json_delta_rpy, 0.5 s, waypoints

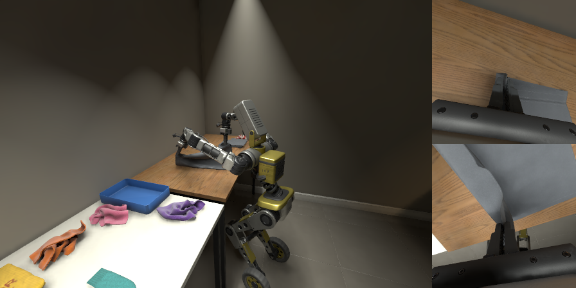R 332 -24 1019, -2 10 -100, 17 -98 -10, 4. L 641 209 936, 43 20 -88, 41 -91 -1, 7. Base. Camera -509 1044 1430, 63 -72 -29, -76 -65 -3

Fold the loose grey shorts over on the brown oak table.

{"right": {"position": {"x": 17.4, "y": -64.5, "z": -25.6}, "rotation": {"roll": 7.4, "pitch": 1.2, "yaw": -10.0}, "grip": 0.05}, "left": {"position": {"x": 22.3, "y": -44.9, "z": -4.1}, "rotation": {"roll": 0.9, "pitch": -2.8, "yaw": 1.5}, "grip": 0.07}}
